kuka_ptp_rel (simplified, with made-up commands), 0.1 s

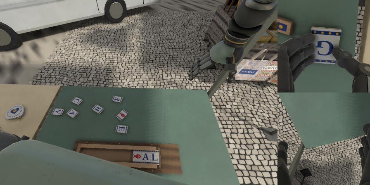R joints 132 28 -123 101 -72 33 67, 532 -173 453, 0 0 -100, 0 100 0, 126, tips 0 -75 145, 23 74 147, 0 74 147, -23 74 147. L joints 52 99 -122 94 -21 3 -7, 131 634 38, -1 -2 -100, 1 100 -2, 30, tips 0 24 144, 23 -24 146, 0 -24 146, -23 -24 146. Torso joints 912. Base. Head 14 53. Camera 126 21 810, 58 14 -80, 24 -97 0

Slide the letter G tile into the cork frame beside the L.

R: PTP_REL {A1 -0.02, A2 -0.04, A3 -0.01, A4 -0.07, A5 0.00, A6 0.02, A7 -0.03}
L: PTP_REL {A1 0.15, A2 1.41, A3 1.49, A4 2.31, A5 -1.72, A6 -1.21, A7 -0.01}
L: GRIP(15.9)
